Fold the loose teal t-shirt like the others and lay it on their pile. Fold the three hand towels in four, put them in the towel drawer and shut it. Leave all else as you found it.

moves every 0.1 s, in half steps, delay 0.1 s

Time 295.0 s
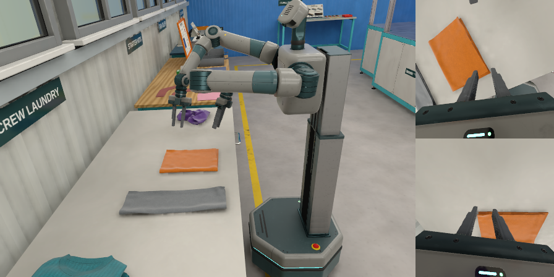C526 R443674649483595475597511477041e505560714 L498669626466594494542521588039e488581554

R539484543516478501504e517514547 L497454464516546493500
R541490545516478501500e518522549 L497454464516546493500
R542492547516476499500e520522549 L497452464518546495500
R541494545514474499500e520530551 L495452462522542502500
R543496545514472497500e520534551 L493454460529538508500
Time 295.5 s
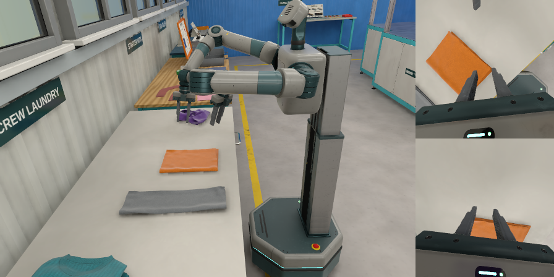C526 R450672658486597483599513493045e510562725 L497660619472595514569510571039e491576528

R543498545512472497500e520536549 L491456459533536512500
R545500543512472495500e519536547 L491456459533534512500
R543500543512474495500e519526539 L489458457533532512500
R543502541512474495500e516514529 L489460459531530512500
R541502541512476497500e516506523 L487462459531530512500
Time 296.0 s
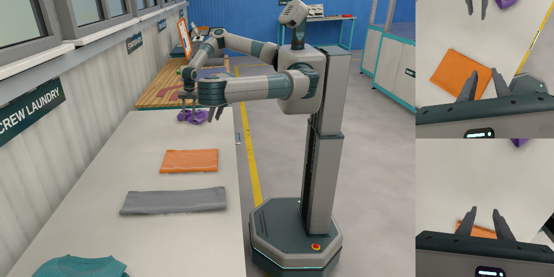C526 R459672667491599488598511514045e514568734 L494651611472587541584501554039e503580498

R541502537510476497500e516512525 L487464461529528512500
R539502537510478497500e516524529 L487466461529528510500
R541504535510478495500 L485466463527526510500
R537506535510480495500 L485468463525524510500
R536506531508480497500 L485470465525522510500
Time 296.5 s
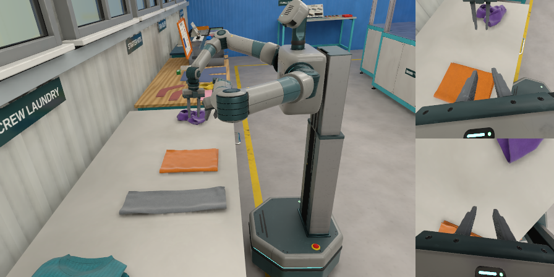C526 R467673674494600494595507530045e518570740 L491644603477575562593499536039e520583476

R534506530508480497500 L485472465523522508500
R532506528508482497500 L486474467523520508500
R526504520 L490480477517516507500
L495488486
hold
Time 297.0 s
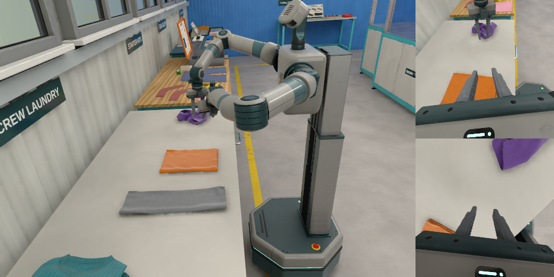C526 R473674679496600498591504541045e521570743 L488639597483564575597500522039e530586467

R502498502500498500500
hold
hold
hold
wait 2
R502500502 L502498504
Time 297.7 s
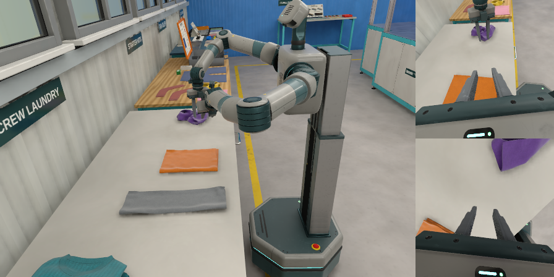C526 R473674680497600498590504542045e521570743 L488639596483563576598500522039e531586467

R502500504
hold
hold
hold
hold
B500498500
